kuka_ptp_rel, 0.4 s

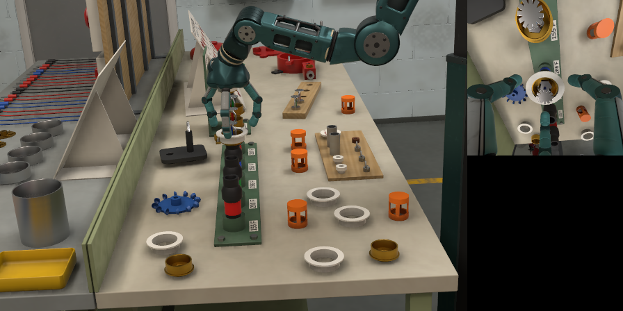R joints 46 18 88 -19 -70 -151, 379 -355 160, 0 0 -100, -27 96 0, 87, tips 0 -52 152, 45 26 152, -45 26 153. Torso joints 811. Base. Camera 1244 934 668, -52 -78 -35, -81 58 -7

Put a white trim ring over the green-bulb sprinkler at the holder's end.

PTP_REL {A1 -4.25, A2 2.96, A3 2.22, A4 -1.00, A5 -6.08, A6 1.02}
GRIP(87.6)
